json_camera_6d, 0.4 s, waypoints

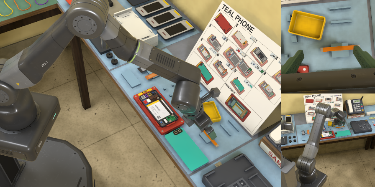R 215 106 1277, 36 43 83, 51 65 -56, 110. Base. Camera 1087, 0 -65 -76
{"arm": {"position": [0.215, 0.106, 1.277], "rotation": [0.779, -0.626, -0.021, 0.509, 0.652, -0.561], "gripper": 0.110}, "base": [0.000, 0.000, 0.000]}

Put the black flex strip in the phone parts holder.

{"arm": {"position": [0.121, 0.041, 1.325], "rotation": [0.779, -0.627, -0.024, 0.513, 0.659, -0.551], "gripper": 0.110}, "base": [0.000, 0.000, 0.000]}
